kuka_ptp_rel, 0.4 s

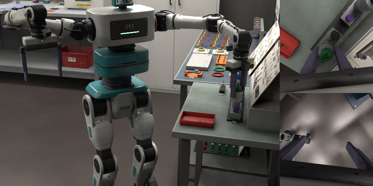R joints 11 105 6 103 108 -102 14, 342 -487 246, 0 0 -100, 0 -100 0, 128. L joints 95 34 -97 53 95 -89 -156, 607 321 108, 0 0 -100, -10 100 0, 45. Torso joints 386. Base. Camera 1883 -815 771, -83 42 -37, 45 89 -1

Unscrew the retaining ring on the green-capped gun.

R: PTP_REL {A1 0.18, A2 -0.25, A3 -0.27, A4 0.14, A5 -0.24, A6 0.05, A7 0.06}
L: PTP_REL {A1 -0.03, A2 -0.09, A3 -0.32, A4 -0.07, A5 0.26, A6 0.28, A7 35.29}
L: GRIP(35.4)
SET_torso({t1 1.6})
